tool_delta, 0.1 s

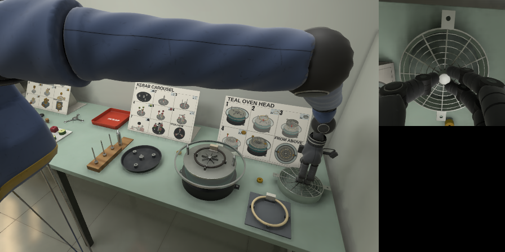R 484 662 662, -1 100 0, -37 0 -93, 10, tips 0 -16 176, 15 17 178, -15 16 178. Base. Camera 725, 0 53 85, 100 0 0

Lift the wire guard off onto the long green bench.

R500501500500500500502t500498500i500502500m500502500 B500500500
